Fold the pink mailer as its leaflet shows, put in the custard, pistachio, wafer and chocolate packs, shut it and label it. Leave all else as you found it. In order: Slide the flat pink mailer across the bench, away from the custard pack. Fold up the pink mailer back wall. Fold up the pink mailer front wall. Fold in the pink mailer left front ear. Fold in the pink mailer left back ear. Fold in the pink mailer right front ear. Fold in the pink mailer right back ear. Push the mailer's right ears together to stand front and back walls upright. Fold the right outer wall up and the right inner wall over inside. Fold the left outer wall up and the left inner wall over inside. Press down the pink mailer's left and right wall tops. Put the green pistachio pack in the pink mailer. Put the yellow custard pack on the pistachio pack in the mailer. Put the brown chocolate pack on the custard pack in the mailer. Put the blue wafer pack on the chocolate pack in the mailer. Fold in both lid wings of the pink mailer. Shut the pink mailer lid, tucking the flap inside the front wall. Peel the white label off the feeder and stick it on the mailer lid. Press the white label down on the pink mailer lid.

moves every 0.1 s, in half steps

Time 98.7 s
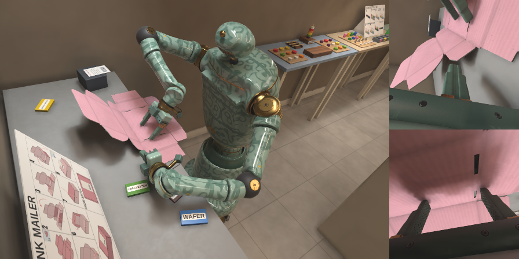C542 R477693454451582469553500415089e469614524 L482681414450530581515596475000e579677380

R500512503520500468500 L596500556
R500512503519500471500 L594502560
R501512501519500471500 L594504560500502500500
R500512500518500470500 L595502561
R500512500518500470500 L594504560
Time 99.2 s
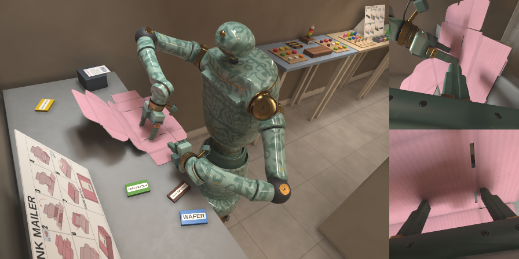C542 R477694454476596485553500415089e467617527 L508681429450530581515595474000e606677377

R500512500519500471500 L591512560
R499510499519500471500 L577528554503500503500
R499510499518500470500 L563548550507500504500
R499510499514500476500 L539566548511500506500
L515578549512500508500
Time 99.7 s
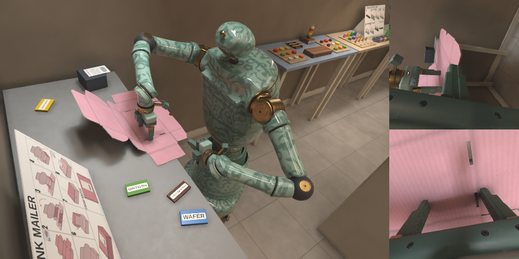C542 R477695454502600501553500415089e466622523 L527691444449524582513597479000e625676381

L489574556510500505500
R500510500500500500500 L469556570504500502500
L452534580
L443514586
L454486570
